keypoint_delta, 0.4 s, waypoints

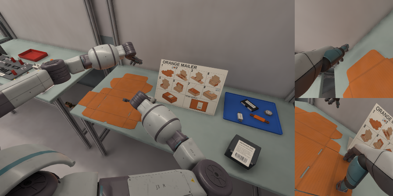R -24 751 625, 0 100 1, 45 -1 89, 90, tips 19 3 153, 30 112 155, 6 114 153. L -164 658 1020, -35 93 9, -28 -1 -96, 0, tips 84 -118 98, 33 -101 130, 6 -105 137. Base. Camera 772, -2 71 71, 100 3 0

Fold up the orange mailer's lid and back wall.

R502523500496497491501503499t502500500i500502500m500500501 L509602528493495523500495520t500499500i500501499m500500500 B500500500
